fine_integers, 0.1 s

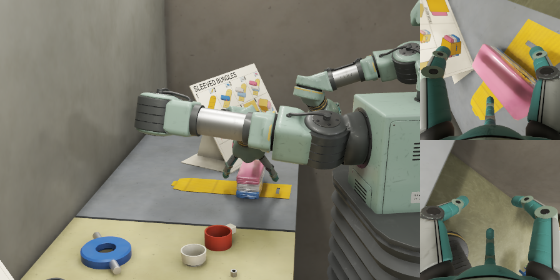R 608 14 126, 51 -48 -72, -34 -88 35, 87, tips 0 -51 147, 44 26 146, -44 26 147. L 489 288 77, 65 -20 -73, -60 -72 -34, 142, tips 0 82 147, 71 -41 147, -71 -41 147. Base. Camera -1050 566 674, 94 -10 -32, -10 -99 -1
60817,1409,12639,25390,-3010,8349,8653,0,-5126,14683,4420,2579,14629,-4432,2596,14690,48855,28808,7689,-26122,11314,-11128,14210,0,8227,14667,7132,-4100,14660,-7075,-4053,14696,0,0,0

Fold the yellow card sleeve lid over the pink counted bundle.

60427,1720,12579,25644,-2664,8361,6916,0,-4126,14683,3520,2029,14729,-3582,2096,14690,48864,28833,9277,-26123,11314,-11127,12799,0,6921,14666,6178,-3598,14660,-6224,-3552,14696,-9,7,1
